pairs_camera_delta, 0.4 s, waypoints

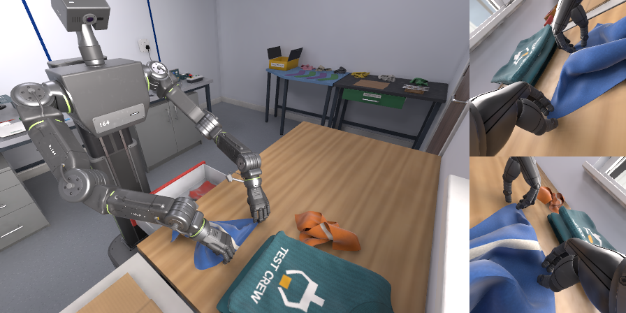R -40 298 685, 3 84 54, 99 3 -11, 13, tips 13 27 104, 18 53 105, 4 52 105, -11 53 102, -23 54 92. L 71 219 800, 3 84 54, -29 -51 81, 13, tips 13 -27 105, 18 -52 105, 4 -52 105, -11 -53 102, -23 -55 91. Base. Camera 1412, -3 -84 -54

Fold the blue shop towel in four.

R: position x=+28 y=-14 z=+24 rotation rx=+0.1 ry=+1.3 rz=+0.9 grip=+2 thumb thumb_x=+1 thumb_y=-1 thumb_z=+0 index index_x=+0 index_y=+0 index_z=+0 middle middle_x=+0 middle_y=+2 middle_z=+1 ring ring_x=+0 ring_y=+0 ring_z=+0 little little_x=+0 little_y=+0 little_z=+0 | L: position x=+28 y=-12 z=+21 rotation rx=+0.1 ry=-1.6 rz=-0.6 grip=-1 thumb thumb_x=+0 thumb_y=+0 thumb_z=+0 index index_x=+0 index_y=+1 index_z=+0 middle middle_x=+0 middle_y=+1 middle_z=+0 ring ring_x=+0 ring_y=+0 ring_z=+0 little little_x=+0 little_y=+0 little_z=+0 | base forward=+0 left=+0 turn_left=+0.0
